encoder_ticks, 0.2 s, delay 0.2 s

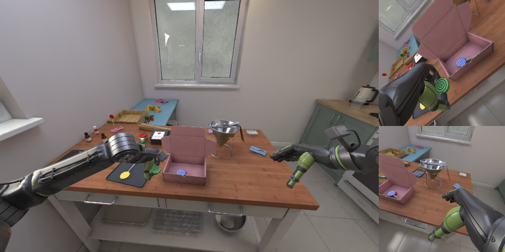R joints 53 79 -34 120 86 -65 54, 448 -272 193, 4 50 -87, 100 -8 0, 96, tips 15 -12 123, 21 106 124, 4 106 125, -13 107 122, -28 104 102. L joints 71 50 -63 118 55 -85 53, 488 172 106, 0 0 -100, -99 16 0, 25, tips 16 -20 106, 16 -74 107, 6 -45 63, -10 -43 56, -22 -41 51. Torso joints 318. Base. Camera 112 6 520, 88 6 -47, 7 -100 0
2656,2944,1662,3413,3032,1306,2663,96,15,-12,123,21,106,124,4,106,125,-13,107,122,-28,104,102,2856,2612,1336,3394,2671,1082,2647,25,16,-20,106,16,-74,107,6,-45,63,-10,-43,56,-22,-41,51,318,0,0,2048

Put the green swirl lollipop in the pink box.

2654,2944,1662,3413,3031,1308,2663,96,15,-12,123,21,106,124,4,106,125,-13,107,122,-28,104,102,2908,2418,1280,3336,2578,886,2912,10,16,-29,104,17,-65,104,6,-45,63,-10,-43,56,-21,-40,51,319,0,0,2048
